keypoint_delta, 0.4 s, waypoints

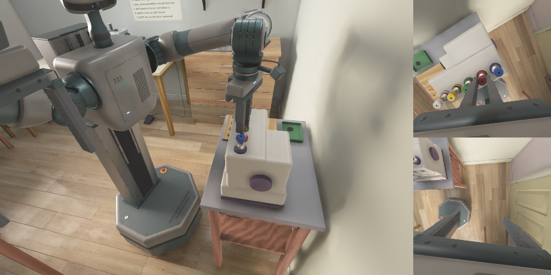R -249 222 187, 0 100 0, -44 0 -90, 128. L 85 395 495, 0 100 0, -56 0 -83, 24. Base. Camera 693, -5 66 75, 100 7 0

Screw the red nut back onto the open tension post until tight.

R500500500 L501500499499500511499499490 B500500500
